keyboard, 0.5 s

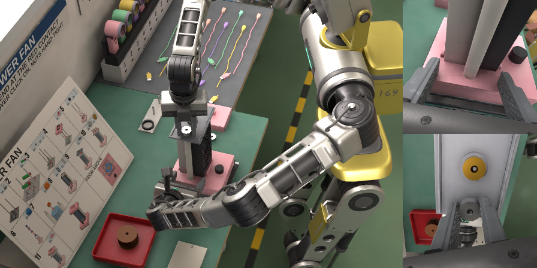R -84 1214 1110, 0 100 0, 100 0 1, 25. L -89 1399 1096, 29 41 87, 95 0 -32, 73. Base. Camera 1459, -3 74 67, 100 4 0

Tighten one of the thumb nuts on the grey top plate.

R> r1 q38 z15
